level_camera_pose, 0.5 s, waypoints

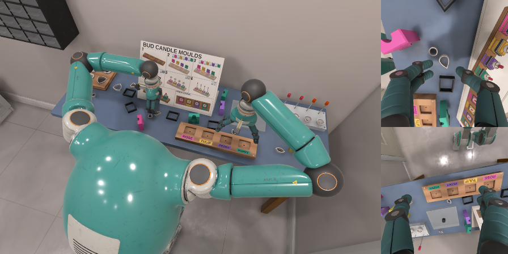R 197 718 453, 0 100 0, -92 0 40, 126, tips 0 -75 146, 12 74 147, -12 74 147. L -148 863 696, 0 100 0, 28 0 96, 44, tips 0 31 145, 12 -30 147, -12 -30 147. Base. Camera 929, 2 83 56, 100 -3 0
R549680363500600500408500540126t500500500i500500500m500500500 L463716424500600500528500596044t500500500i500500500m500500500 B500500500

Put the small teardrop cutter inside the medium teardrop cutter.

L463717424500600501595500532044
